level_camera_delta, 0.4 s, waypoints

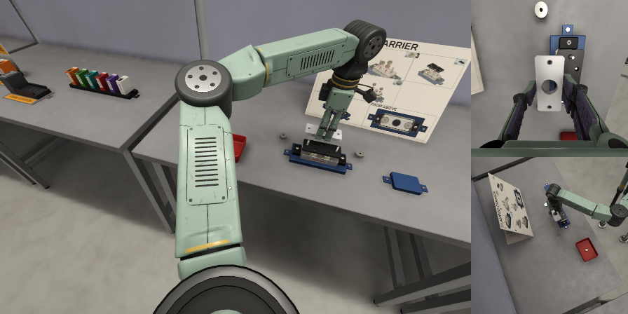R 272 401 490, 0 100 1, -32 1 -95, 45. Camera 498, 0 73 68, 100 0 0

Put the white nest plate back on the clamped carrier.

R493497462498500500491
